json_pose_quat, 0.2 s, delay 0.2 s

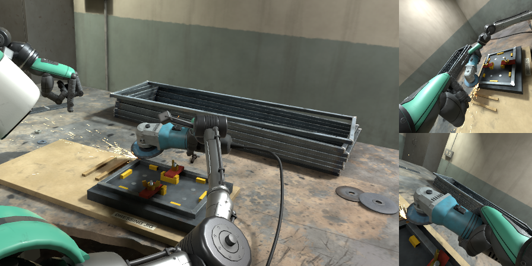R 773 49 98, 23 38 -89, 79 47 40, 18, tips 17 30 121, 20 70 123, 4 58 121, -12 64 120, -27 69 109. L 560 278 205, 19 -14 -97, -79 56 -24, 0, tips 21 -44 80, 18 -45 124, 6 -44 74, -10 -40 66, -23 -38 60. Base. Camera 6 -509 500, 77 53 -35, 59 -80 7
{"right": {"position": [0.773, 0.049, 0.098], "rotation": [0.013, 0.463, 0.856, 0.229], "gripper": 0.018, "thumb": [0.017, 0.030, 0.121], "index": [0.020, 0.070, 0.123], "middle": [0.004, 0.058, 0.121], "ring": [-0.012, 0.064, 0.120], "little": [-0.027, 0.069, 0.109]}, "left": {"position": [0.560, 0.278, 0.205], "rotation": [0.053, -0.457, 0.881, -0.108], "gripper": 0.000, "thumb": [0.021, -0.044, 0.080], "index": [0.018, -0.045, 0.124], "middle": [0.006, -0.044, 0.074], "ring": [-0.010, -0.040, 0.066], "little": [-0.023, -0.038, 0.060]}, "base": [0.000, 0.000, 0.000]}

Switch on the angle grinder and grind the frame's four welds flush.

{"right": {"position": [0.771, 0.047, 0.103], "rotation": [0.013, 0.462, 0.856, 0.233], "gripper": 0.004, "thumb": [0.018, 0.062, 0.108], "index": [0.020, 0.050, 0.118], "little": [-0.026, 0.068, 0.109]}, "left": {"position": [0.559, 0.278, 0.206], "rotation": [0.054, -0.457, 0.881, -0.108], "index": [0.017, -0.047, 0.124], "ring": [-0.010, -0.040, 0.067]}, "base": [0.000, 0.000, 0.001]}
